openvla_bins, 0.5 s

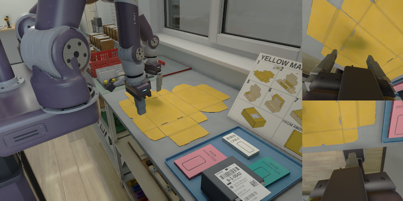R -35 37 776, 12 83 55, 55 40 -73, 0. L -4 -72 1065, -1 90 44, 80 27 -54, 94. Base. Camera 1323, -6 -88 -48

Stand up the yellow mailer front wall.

91 152 206 141 125 128 0 129 168 163 125 113 122 255 128 128 128
